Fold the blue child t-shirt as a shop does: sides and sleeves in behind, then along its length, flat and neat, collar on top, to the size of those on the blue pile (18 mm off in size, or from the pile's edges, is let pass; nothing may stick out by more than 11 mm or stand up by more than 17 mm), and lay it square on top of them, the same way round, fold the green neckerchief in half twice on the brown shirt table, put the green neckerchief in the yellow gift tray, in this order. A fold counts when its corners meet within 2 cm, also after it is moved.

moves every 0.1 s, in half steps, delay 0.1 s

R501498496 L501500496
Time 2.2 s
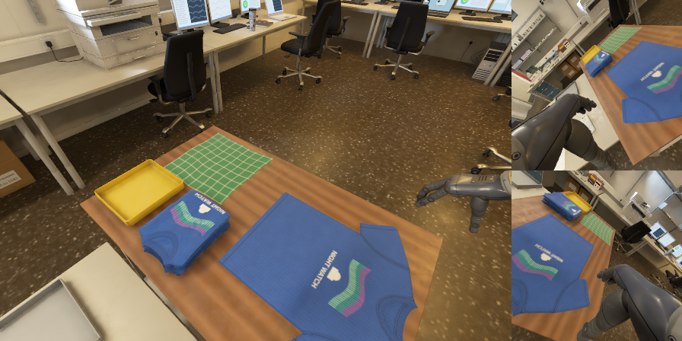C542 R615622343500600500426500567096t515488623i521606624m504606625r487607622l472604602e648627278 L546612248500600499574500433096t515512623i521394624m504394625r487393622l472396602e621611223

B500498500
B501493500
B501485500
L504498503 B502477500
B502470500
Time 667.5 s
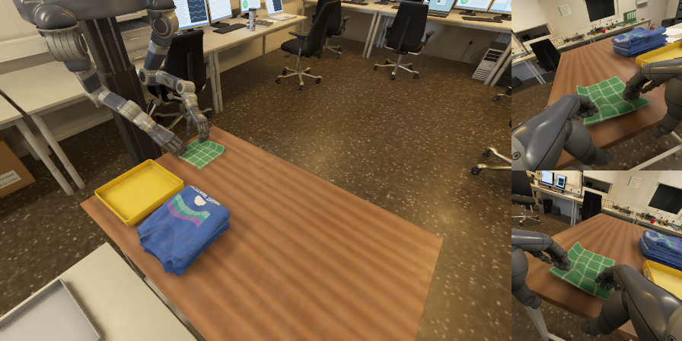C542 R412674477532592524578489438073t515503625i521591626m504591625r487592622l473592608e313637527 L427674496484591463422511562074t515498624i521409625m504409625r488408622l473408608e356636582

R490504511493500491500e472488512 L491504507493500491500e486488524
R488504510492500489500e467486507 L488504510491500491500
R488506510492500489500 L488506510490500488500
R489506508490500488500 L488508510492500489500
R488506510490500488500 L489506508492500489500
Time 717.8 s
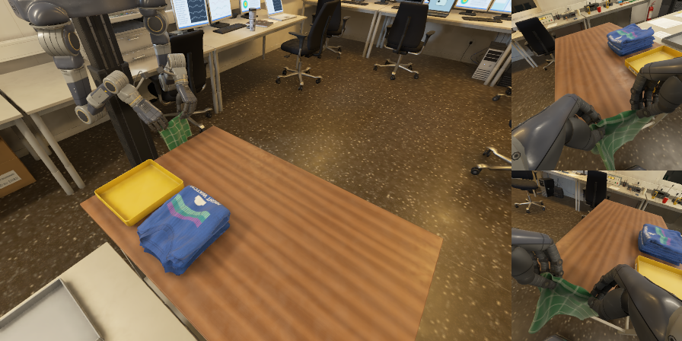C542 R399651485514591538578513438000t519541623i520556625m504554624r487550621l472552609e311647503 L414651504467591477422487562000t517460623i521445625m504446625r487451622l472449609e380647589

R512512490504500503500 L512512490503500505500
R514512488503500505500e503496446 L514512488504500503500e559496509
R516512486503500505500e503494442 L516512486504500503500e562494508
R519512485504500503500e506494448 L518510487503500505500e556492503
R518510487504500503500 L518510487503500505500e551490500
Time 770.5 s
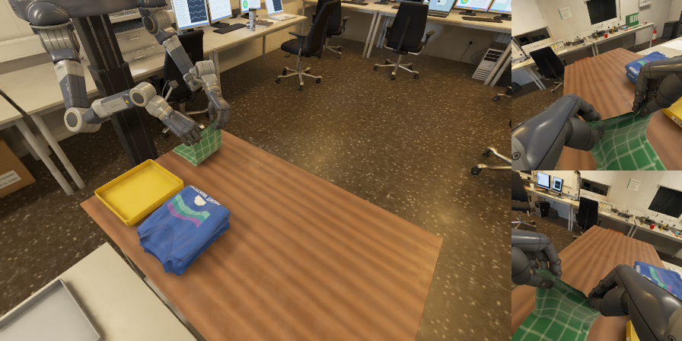C542 R442642450532592525578490438000t515539626i522550626m504550626r488545621l472549609e332630459 L457642470483591463422511562000t516458622i522444625m504444624r487448622l472446609e417636570

R483498516490500488500 L483498518492500489500
R483498516492500489500 L483498518492500489500
R483500516491500491500 L483502516491500491500
R484504514491500491500 L486504514491500491500
R484510514493500491500 L486508514491500491500
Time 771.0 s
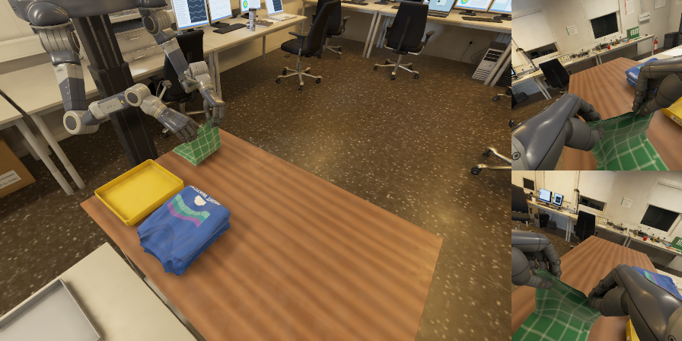C542 R438642454541590517576476440000t515539626i522550626m504550626r488545621l472549609e325636466 L453642474493590456424523561000t516458622i522444625m504444624r487448622l472446609e408641576

R484512514493500491500 L485512516491500491500
R483516516491500491500 L485516516493500491500
R483518516491500491500 L485518516493500491500
R483518516493500491500 L485518516493500493500
R485518516493500493500 L483516518493500493500
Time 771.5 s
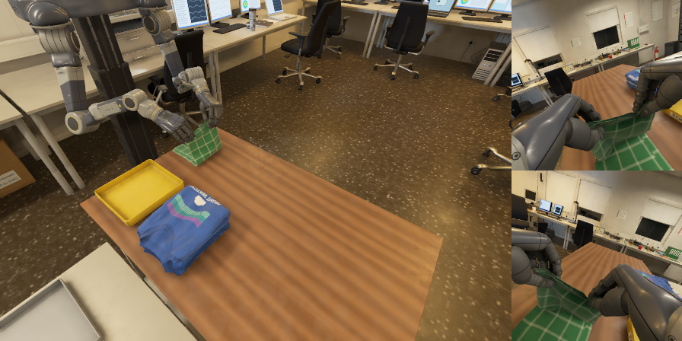C542 R434646457549586511573465442000t515539626i522550626m504550626r488545621l472549609e317643478 L450646477500587450427534559000t516458622i522444625m504444624r487448622l472446609e396645582

R483518516493500493500 L483518518493500493500
R481520515495500493500 L483518518495500493500
R481522517495500493500 L483520518495500493500
R481522517495500495500 L481522517495500493500
R481522517495500495500 L481524517495500493500
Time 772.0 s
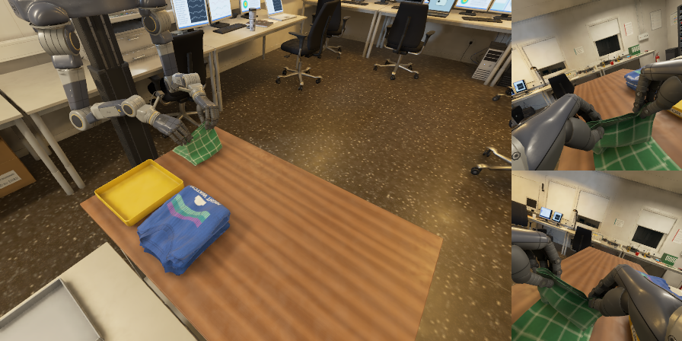C542 R430652461555583506571458444000t515539626i522550626m504550626r488545621l472549609e312646495 L445651481506583445429542557000t516458622i522444625m504444624r487448622l472446609e383647587

R483522518495500495500 L483522518495500495500
R483522516497500495500 L485520518497500495500
R484520514499500496500 L485520518
R486518514498500498500 L485518516498500498500
R486516512e502492551 L486516514
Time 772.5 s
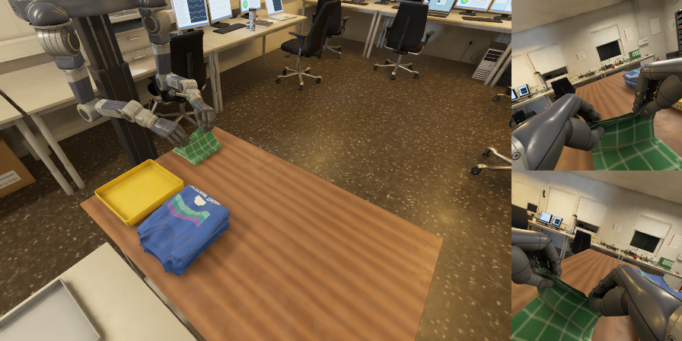C542 R426657465558581504569453445000t515539626i522550626m504550626r488545621l472549609e311646513 L441657486509582443431547555000t516458622i522444625m504444624r487448622l472446609e372646590

R486516512498500500500e503492545 L486516512498500500500
R486514512 L488516512
R486514512 L488514512
R486514510 L488512512500500498500
R488514510498500498500 L490512511
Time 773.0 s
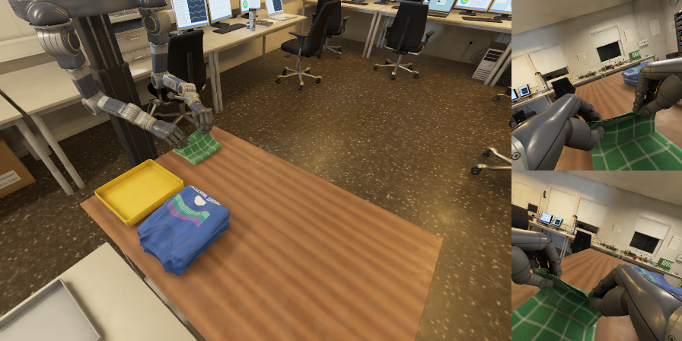C542 R423662468559581503569452445000t515539626i522550626m504550626r488545621l472549609e310644523 L438662488510581442431548555000t516458622i522444625m504444624r487448622l472446609e366644592

R488514510 L490514511
R489512508 L490512511498500500500
R489512508 L490510511
R489512508 L488510510
R489512508 L490512511
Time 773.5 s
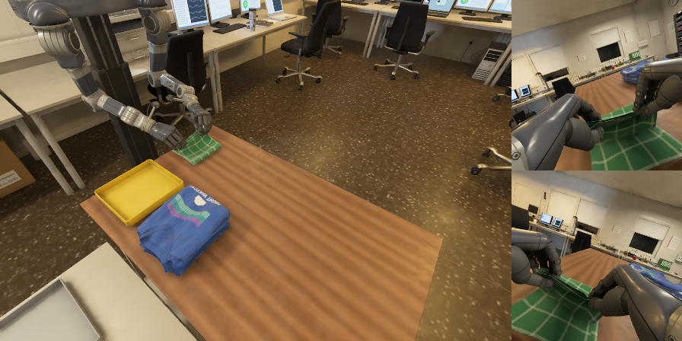C542 R420665471559580503568451446000t515539626i522550626m504550626r488545621l472549609e308642527 L435665491511580441432549554000t516458622i522444625m504444624r487448622l472446609e362643594

R489510508 L490512511
R490510511502500502500 L490510511502500500500
R490512511 L490510511
R491510509 L490510511500500502500
R491508509 L491508509500500502500
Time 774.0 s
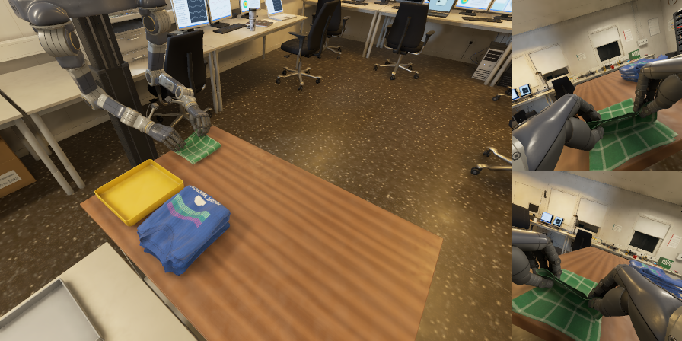C542 R418669473559581503569452445000t515539626i522550626m504550626r488545621l472549609e306641529 L433669493510581442432548555000t516458622i522444625m504444624r487448622l472446609e359642596

R491508507 L493506507
R493506505 L495504505
R495502503 L495502503
R498500502500500502500
hold
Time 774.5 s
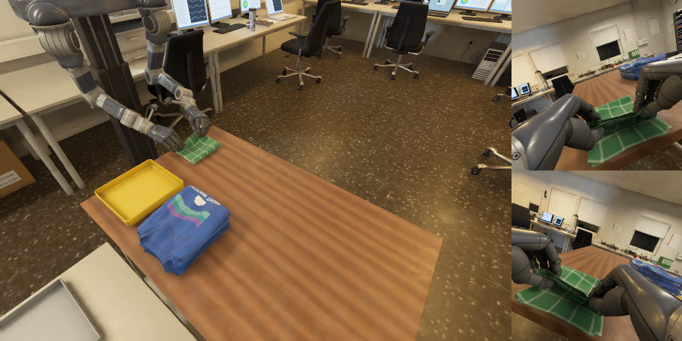C542 R416670474558581503569453445000t515539626i522550626m504550626r488545621l472549609e305641531 L431670494510581442431548555000t516458622i522444625m504444624r487448622l472446609e358642597

hold
hold
L497498504
R496500501 L495500503
L495500503
R498500502 L495500505
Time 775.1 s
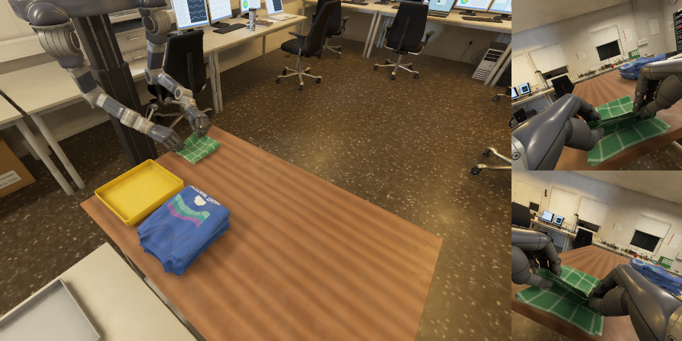C542 R416671474558581503569453445000t515539626i522550626m504550626r488545621l472549609e305641531 L431671495510581442431547555000t516458622i522444625m504444624r487448622l472446609e358641598

R498500502 L495500505
R495500503 L495500505
R495500503 L495500505
L495500505
R498502502
